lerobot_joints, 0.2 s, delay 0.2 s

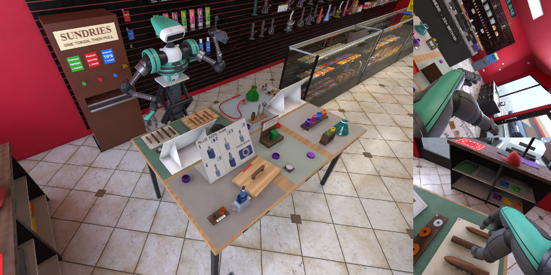R joints -9 55 -3 116 10 -91 121, 408 -459 109, 35 -1 -94, -3 -100 0, 26, tips 15 17 125, 16 73 125, 6 44 75, -10 40 67, -21 39 60. L joints 58 29 3 132 44 -88 120, 449 179 687, 56 -82 14, -83 -53 18, 96, tips 15 12 123, 21 -106 124, 4 -106 125, -13 -107 122, -28 -104 102. Torso joints 332. Base. Camera 1730 -935 1136, -61 46 -65, 62 79 -2
{"right_j1.pos": -9.3, "right_j2.pos": 54.7, "right_j3.pos": -3.3, "right_j4.pos": 116.2, "right_j5.pos": 10.1, "right_j6.pos": -90.8, "right_j7.pos": 120.7, "right_grip.pos": 27, "right_thumb_x.pos": 15.3, "right_thumb_y.pos": 17.0, "right_thumb_z.pos": 124.6, "right_index_x.pos": 15.7, "right_index_y.pos": 72.9, "right_index_z.pos": 125.4, "right_middle_x.pos": 6.0, "right_middle_y.pos": 43.7, "right_middle_z.pos": 74.8, "right_ring_x.pos": -10.1, "right_ring_y.pos": 39.9, "right_ring_z.pos": 66.5, "right_little_x.pos": -21.5, "right_little_y.pos": 39.1, "right_little_z.pos": 60.1, "left_j1.pos": 57.5, "left_j2.pos": 29.2, "left_j3.pos": 2.9, "left_j4.pos": 132.1, "left_j5.pos": 43.9, "left_j6.pos": -87.9, "left_j7.pos": 120.5, "left_grip.pos": 100, "left_thumb_x.pos": 15.1, "left_thumb_y.pos": 12.0, "left_thumb_z.pos": 123.1, "left_index_x.pos": 21.1, "left_index_y.pos": -105.6, "left_index_z.pos": 124.2, "left_middle_x.pos": 4.0, "left_middle_y.pos": -106.2, "left_middle_z.pos": 125.3, "left_ring_x.pos": -12.6, "left_ring_y.pos": -106.9, "left_ring_z.pos": 121.5, "left_little_x.pos": -28.1, "left_little_y.pos": -104.4, "left_little_z.pos": 102.2, "t1.pos": 332.4, "forward.pos": 0.0, "left.pos": 0.0, "turn_left.pos": 0.0}

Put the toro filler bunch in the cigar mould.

{"right_j1.pos": -9.1, "right_j2.pos": 52.2, "right_j3.pos": -6.6, "right_j4.pos": 111.8, "right_j5.pos": 6.3, "right_j6.pos": -86.5, "right_j7.pos": 122.0, "right_grip.pos": 11, "right_thumb_x.pos": 15.2, "right_thumb_y.pos": 25.7, "right_thumb_z.pos": 123.6, "right_index_x.pos": 15.2, "right_index_y.pos": 63.7, "right_index_z.pos": 124.5, "right_middle_x.pos": 6.0, "right_middle_y.pos": 43.7, "right_middle_z.pos": 73.7, "right_ring_x.pos": -10.1, "right_ring_y.pos": 39.9, "right_ring_z.pos": 65.5, "right_little_x.pos": -21.5, "right_little_y.pos": 38.4, "right_little_z.pos": 59.5, "left_j1.pos": 57.5, "left_j2.pos": 29.2, "left_j3.pos": 2.9, "left_j4.pos": 132.1, "left_j5.pos": 43.9, "left_j6.pos": -87.8, "left_j7.pos": 120.5, "left_grip.pos": 100, "left_thumb_x.pos": 15.1, "left_thumb_y.pos": 12.0, "left_thumb_z.pos": 123.1, "left_index_x.pos": 21.1, "left_index_y.pos": -105.6, "left_index_z.pos": 124.2, "left_middle_x.pos": 4.0, "left_middle_y.pos": -106.2, "left_middle_z.pos": 125.3, "left_ring_x.pos": -12.6, "left_ring_y.pos": -106.9, "left_ring_z.pos": 121.5, "left_little_x.pos": -28.1, "left_little_y.pos": -104.4, "left_little_z.pos": 102.2, "t1.pos": 332.5, "forward.pos": 0.0, "left.pos": 0.1, "turn_left.pos": 0.0}
